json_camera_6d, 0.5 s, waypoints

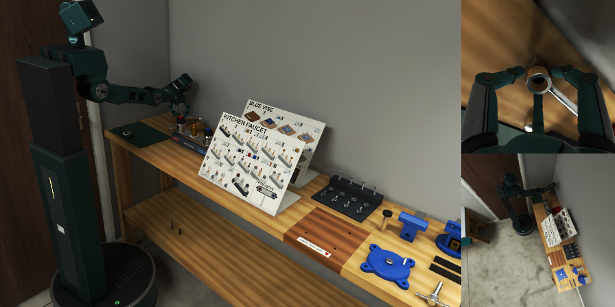R -308 -228 2077, 2 85 52, 85 26 -45, 54, tips 0 -35 153, 30 17 153, -30 17 152. Base. Camera 791, 5 -89 -45
{"arm": {"position": [-0.308, -0.228, 2.077], "rotation": [0.521, -0.454, 0.723, 0.853, 0.262, -0.451], "gripper": 0.054, "thumb": [0.000, -0.035, 0.153], "index": [0.030, 0.017, 0.153], "middle": [-0.030, 0.017, 0.152]}, "base": [0.000, 0.000, 0.000]}

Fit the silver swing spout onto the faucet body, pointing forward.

{"arm": {"position": [-0.308, -0.227, 2.076], "rotation": [0.522, -0.454, 0.722, 0.853, 0.262, -0.452], "gripper": 0.043, "thumb": [0.000, -0.029, 0.153], "index": [0.025, 0.014, 0.153], "middle": [-0.026, 0.015, 0.152]}, "base": [0.000, 0.000, 0.000]}
